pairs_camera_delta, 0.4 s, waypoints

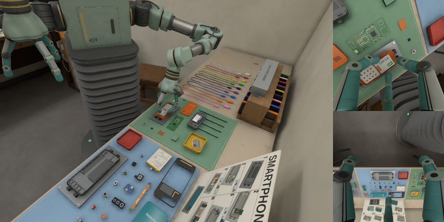R -368 -128 529, -6 76 65, 89 -25 37, 142, tips 0 -82 147, 71 41 147, -71 41 147. L -16 -12 839, -25 88 40, -48 25 -84, 43, tips 0 28 147, 27 -16 148, -26 -15 147. Base. Camera 584, 6 -76 -65

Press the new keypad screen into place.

R: position x=+0 y=+0 z=+0 rotation rx=-0.1 ry=+0.0 rz=+0.0 | L: position x=+0 y=-11 z=-9 grip=-3 thumb thumb_x=+0 thumb_y=+0 thumb_z=+0 index index_x=-2 index_y=+1 index_z=-1 middle middle_x=+1 middle_y=+0 middle_z=+0 | base forward=+0 left=+0 turn_left=+0.0
